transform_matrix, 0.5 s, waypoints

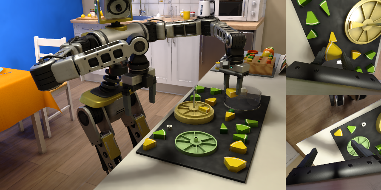R 400 -251 1013, 0 0 -100, 0 100 0, 110. L 527 180 954, 0 0 -100, -98 18 0, 48. Base. Camera 984 -874 1411, -62 68 -39, 75 66 -5
right matrix: -1.000 0.001 -0.003 0.400 0.001 1.000 0.002 -0.251 0.003 0.002 -1.000 1.013; gripper: 0.110
left matrix: -0.183 -0.983 0.000 0.527 -0.983 0.183 0.002 0.180 -0.002 0.000 -1.000 0.954; gripper: 0.048
base: 0.000 0.000 0.000

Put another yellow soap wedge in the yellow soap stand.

left matrix: 0.660 -0.751 -0.008 0.441 -0.751 -0.660 0.002 0.135 -0.007 0.005 -1.000 0.940; gripper: 0.038
